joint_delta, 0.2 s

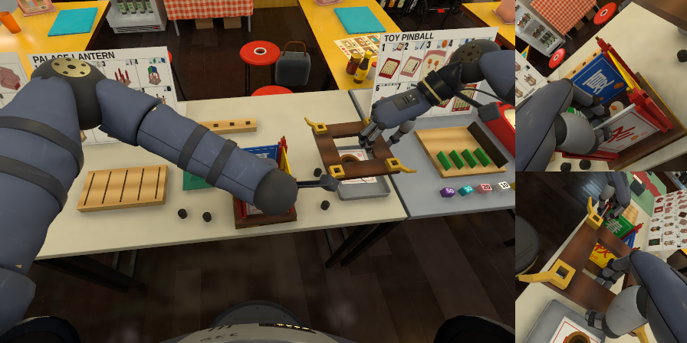R joints 87 61 -96 86 126 -72 -81, 504 -289 239, 0 0 -100, -14 99 0, 33, tips 16 23 124, 23 71 125, 7 71 125, -10 43 56, -22 42 51. L joints 87 7 -114 116 43 -92 124, 422 -24 167, 4 2 -100, -99 -12 -4, 0, tips 15 -39 124, 25 -53 125, 6 -53 125, -10 -43 56, -22 -41 51. Torso joints 795. Base. Head 0 56. Camera 122 0 694, 56 0 -83, 0 -100 0

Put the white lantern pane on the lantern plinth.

R500501501501501500500486t502527492i499484496m499486495r500500500l500500500 L501500500502500499500502t500502499i498497499m500497499r500500500l500500500 B500500500
